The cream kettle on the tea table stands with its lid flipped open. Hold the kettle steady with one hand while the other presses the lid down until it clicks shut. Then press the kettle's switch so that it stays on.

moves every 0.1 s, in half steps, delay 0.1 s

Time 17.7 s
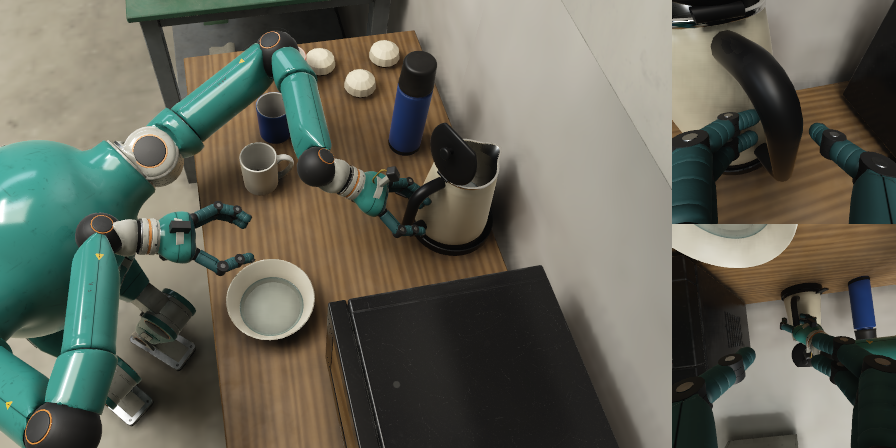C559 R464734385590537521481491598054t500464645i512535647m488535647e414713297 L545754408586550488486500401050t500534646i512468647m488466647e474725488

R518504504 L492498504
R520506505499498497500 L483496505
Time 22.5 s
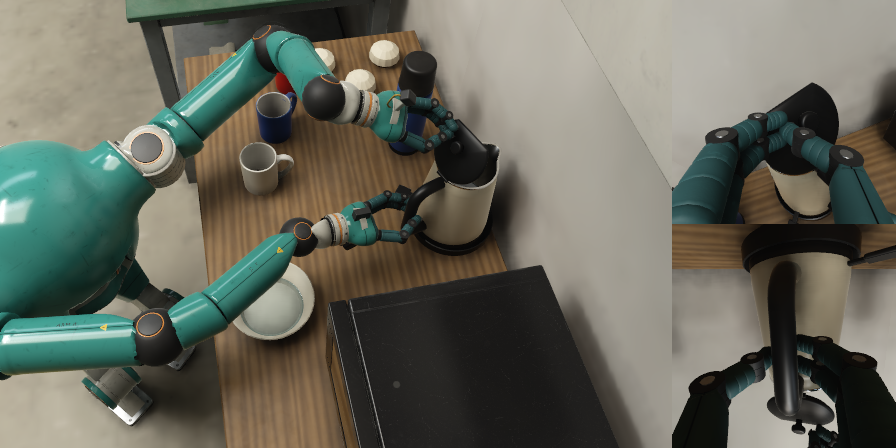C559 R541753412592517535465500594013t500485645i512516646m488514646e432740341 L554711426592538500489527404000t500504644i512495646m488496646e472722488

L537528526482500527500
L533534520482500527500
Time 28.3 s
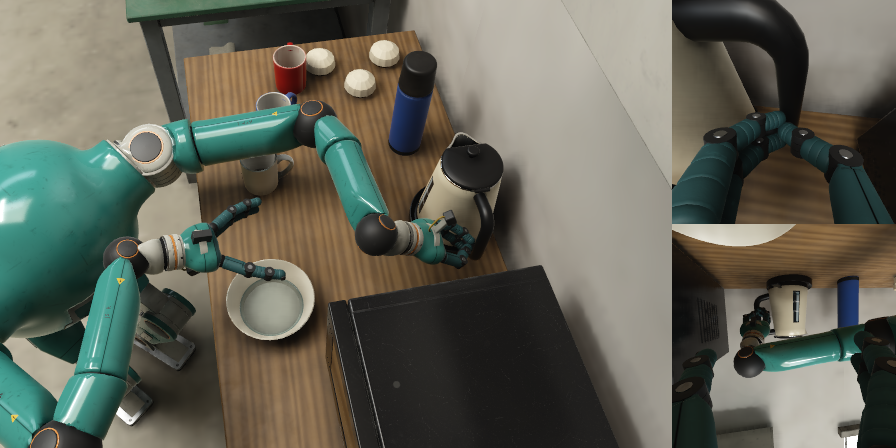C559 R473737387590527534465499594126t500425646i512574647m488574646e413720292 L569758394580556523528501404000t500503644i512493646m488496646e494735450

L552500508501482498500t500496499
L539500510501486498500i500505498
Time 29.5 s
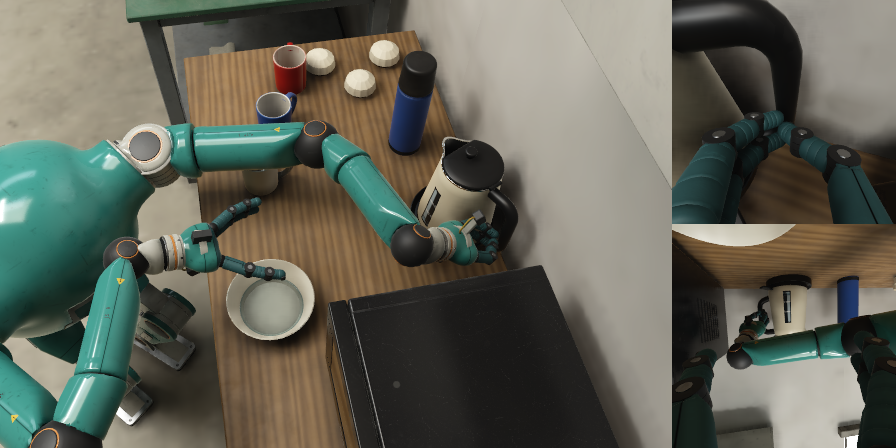C559 R473737387590527534465499594126t500425646i512574647m488574646e413720292 L581758396576554535541500409000t500503645i512492647m488495647e495736439

hold
Lt500499499
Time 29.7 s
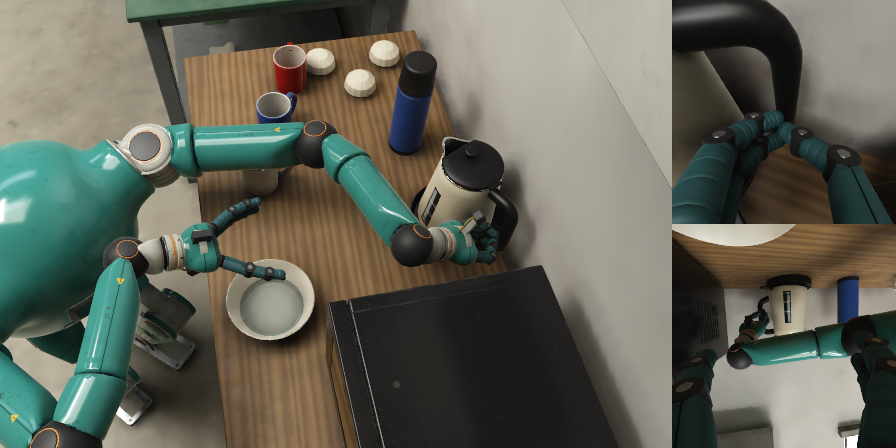C559 R473737387590527534465499594126t500425646i512574647m488574646e413720292 L581758396576554535541500409000t500503645i512492647m488495647e495736439

hold
hold
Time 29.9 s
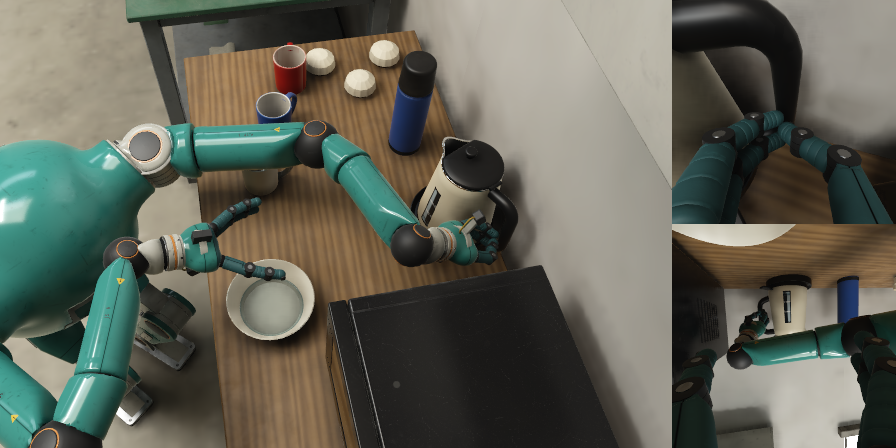C559 R473737387590527534465499594126t500425646i512574647m488574646e413720292 L581758396576554535541500409000t500503644i512492647m488495647e495736439

L484502492
L462504487499502502500
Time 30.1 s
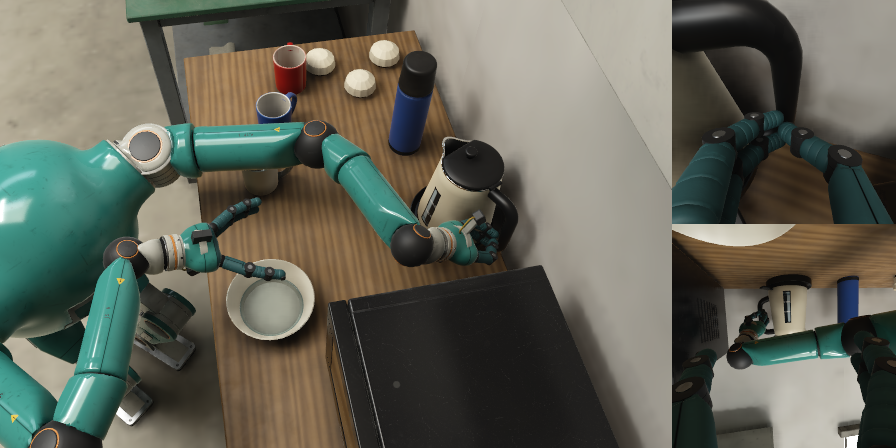C559 R473737387590527534465499594126t500425646i512574647m488574646e413720292 L580758396576554535541500409000t500503644i512492647m488496647e495736439

L434506494497504509500t500500499e496488535
L418506503493504514500
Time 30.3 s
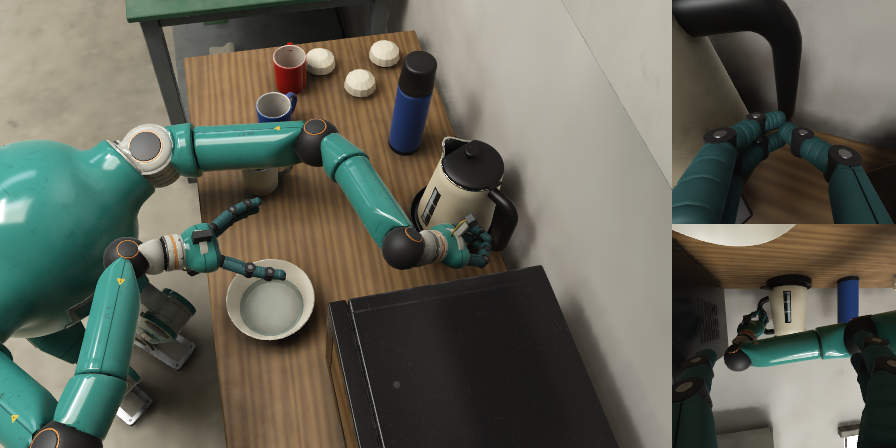C559 R473737387590527534465499594126t500425646i512574647m488574646e413720292 L575758394576556533540500408000t500503644i512493646m488496647e495736440

L425512514492504516500
L441522517494504517500t500499500
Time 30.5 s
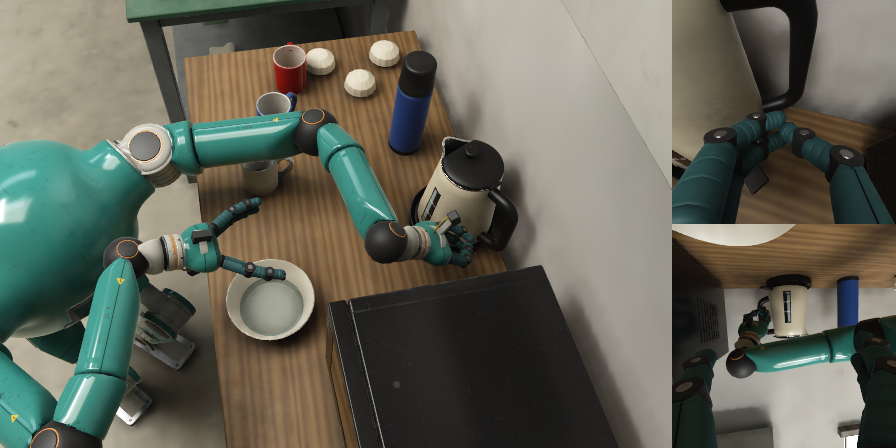C559 R473737387590527534465499594126t500425646i512574647m488574646e413720292 L566759395574560530538499408000t500504644i512494646m488496646e495735445

L464526519495502513500
L479524516497500508500
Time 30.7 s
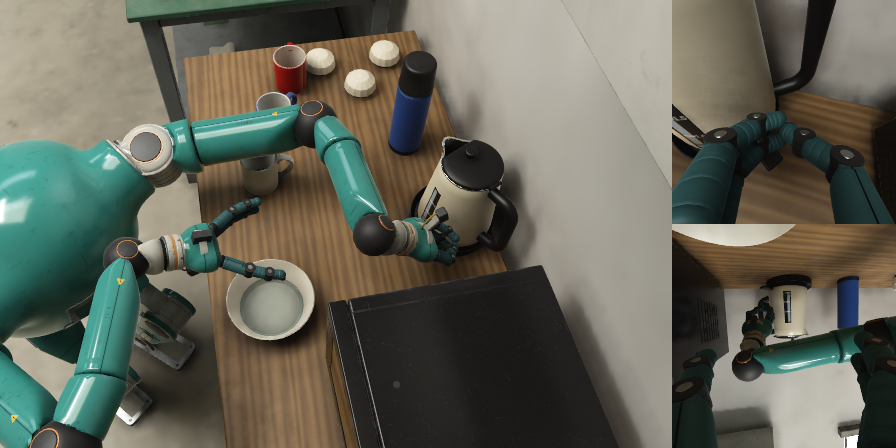C559 R473737387590527534465499594126t500425646i512574647m488574646e413720292 L560762397571565528537500407000t500504644i512494646m488496646e494735450

L492516510
hold
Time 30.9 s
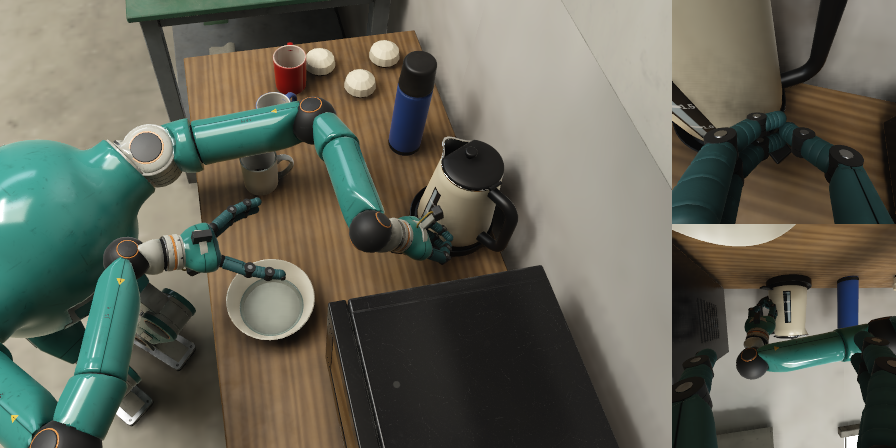C559 R473737387590527534465499594126t500425646i512574647m488574646e413720292 L559764399569566528537500407000t500504644i512494646m488496646e494735452

L500502500
hold
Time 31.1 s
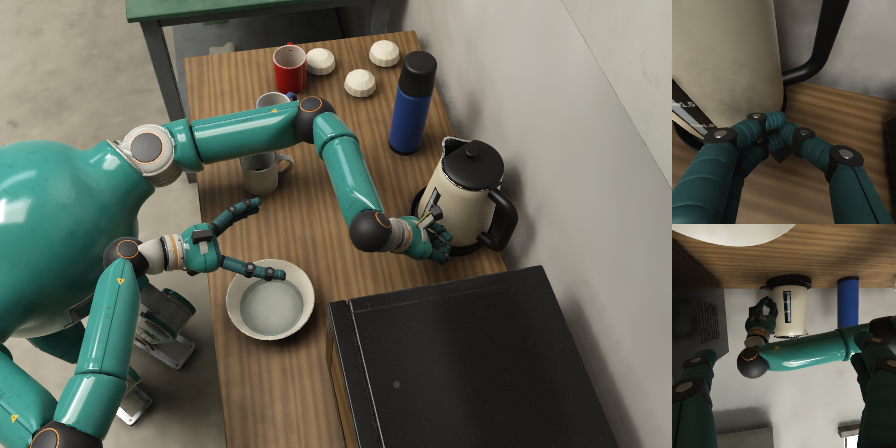C559 R473737387590527534465499594126t500425646i512574647m488574646e413720292 L559765399569567528537500407000t500504644i512494646m488496646e493735453

L500504500
L499522497
L497538497
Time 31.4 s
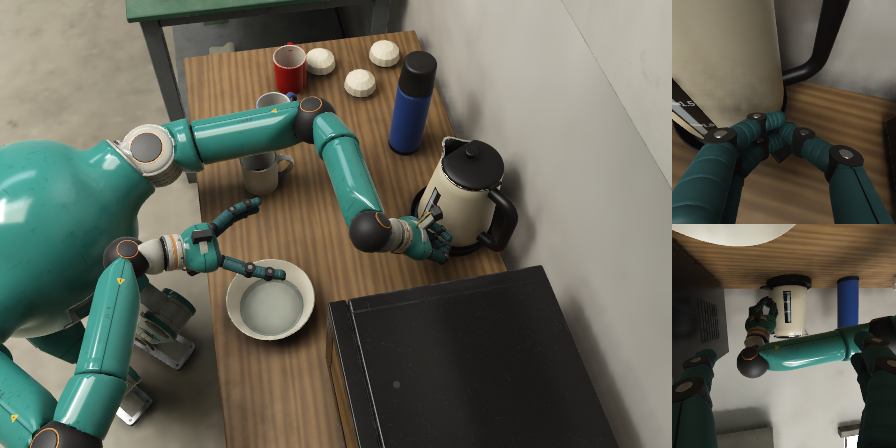C559 R473737387590527534465499594126t500425646i512574647m488574646e413720292 L559765399569567528537500407000t500504644i512494646m488496646e493735453

L499540497
L500530500
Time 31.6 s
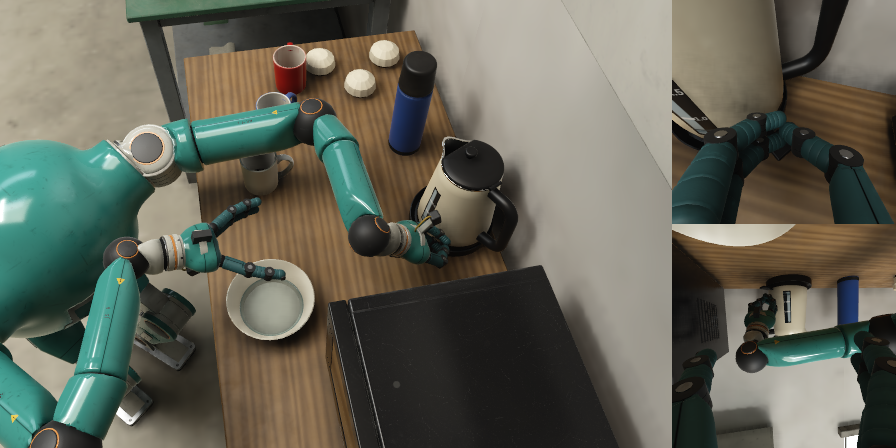C559 R473737387590527534465499594126t500425646i512574647m488574646e413720292 L559769399569567528537500407000t500504644i512494646m488496646e494737453

L500522500
L500518500
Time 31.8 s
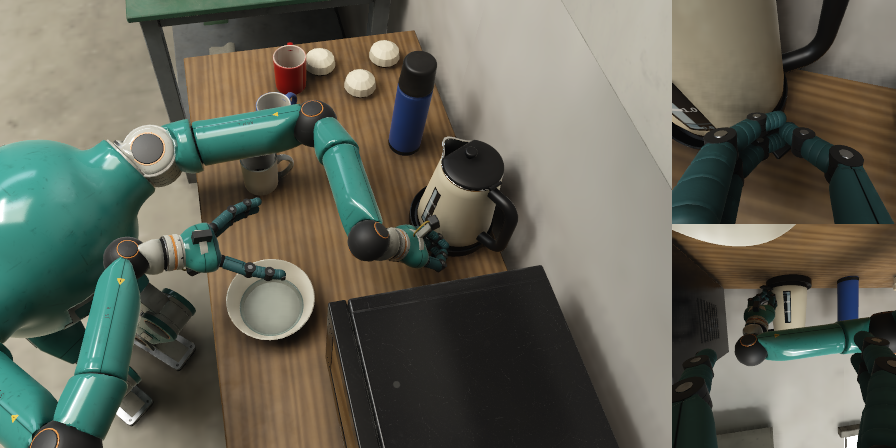C559 R473737387590527534465499594126t500425646i512574647m488574646e413720292 L559772398569567528537500407000t500504644i512494646m488496646e494738453

hold
hold
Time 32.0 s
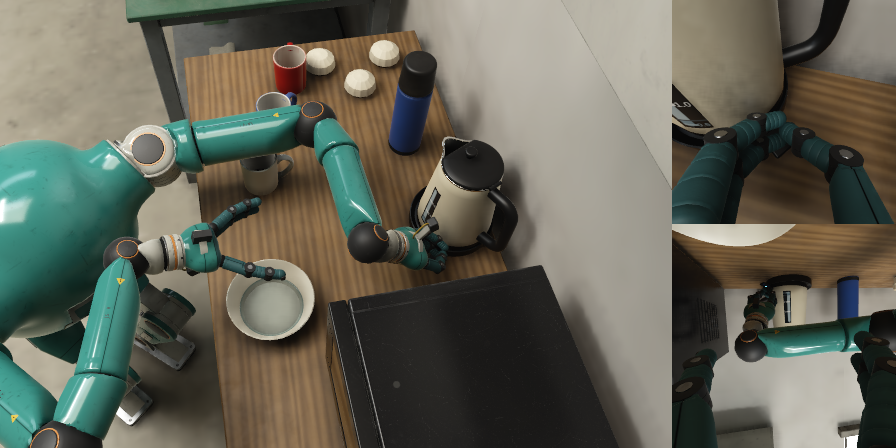C559 R473737387590527534465499594126t500425646i512574647m488574646e413720292 L559774398569567528537500407000t500504644i512494646m488496646e494739453

hold
L498488499
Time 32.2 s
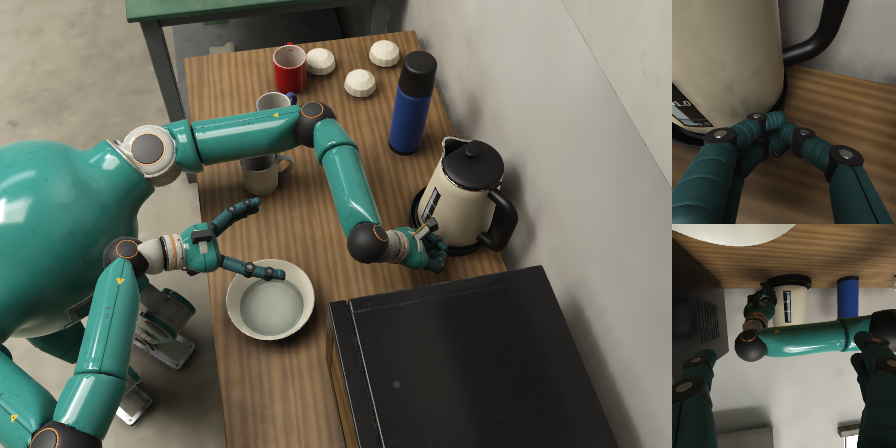C559 R473737387590527534465499594126t500425646i512574647m488574646e413720292 L558774398569567528537500407000t500504644i512494646m488497646e494739453

L494468500t500499500i500501500m500499500
L479442499t500516506i500485505m500484505
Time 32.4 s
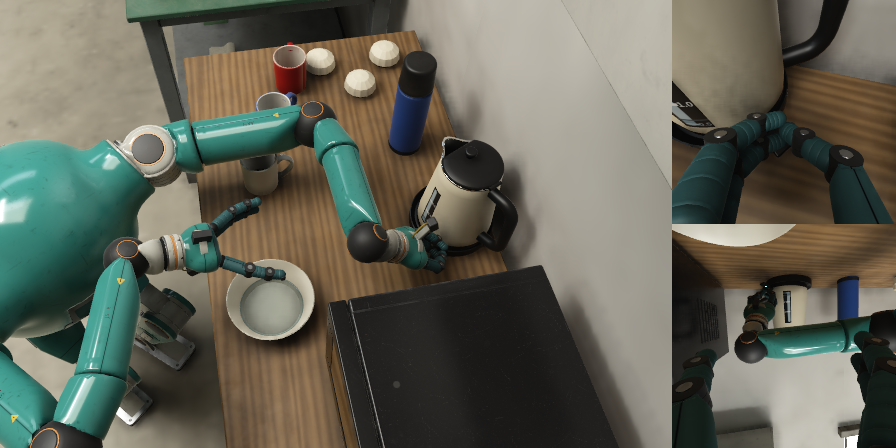C559 R473737387590527534465499594126t500425646i512574647m488574646e413720292 L558772398569567528537500407000t500504644i512494646m488496646e494739453

L462432499t500543508i500460507m500455507
L442438501t500562502i500437500m500445503
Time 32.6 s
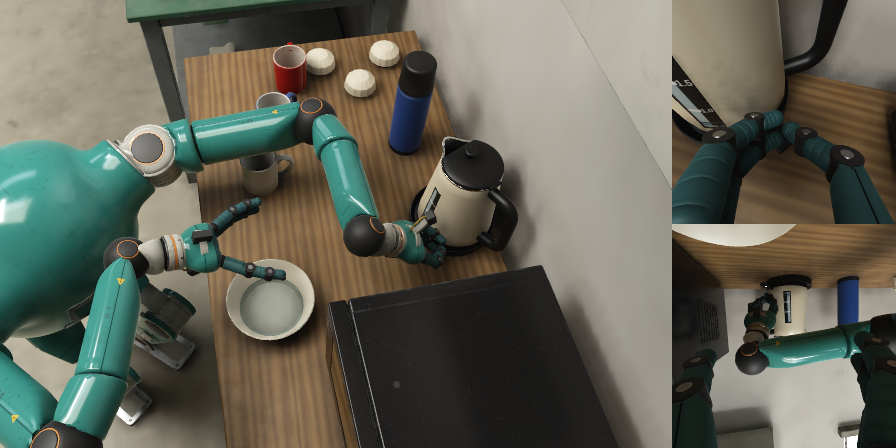C559 R473737387590527534465499594126t500425646i512574647m488574646e413720292 L556768398569567528537500407000t500507646i512491647m488493648e494737453

L430448500t500555495i500450496m500449495
Re500500500 L425456501t500532493i500469493m500467493e490460509
